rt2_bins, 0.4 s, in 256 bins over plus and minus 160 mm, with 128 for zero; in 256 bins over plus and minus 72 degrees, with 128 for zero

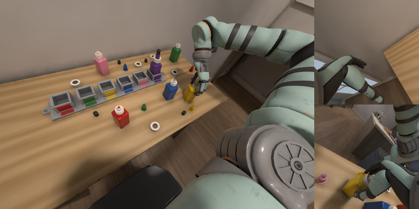R 365 -409 82, -1 0 -100, -93 38 1, 51, tips 13 7 105, 18 71 106, 4 71 105. L 442 387 285, 0 1 -100, -95 -30 0, 81, tips 13 10 103, 18 -89 104, 3 -90 105. Base. Camera 216 -47 406, 38 -41 -83, -53 -83 17

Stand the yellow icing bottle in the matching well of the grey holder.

0 128 128 121 128 128 128 180 129 137 127 128 122 127 128 125 127 128 128 128 128 128 128 0 128 128 128 128 128 128 128 128 128 128 128 128
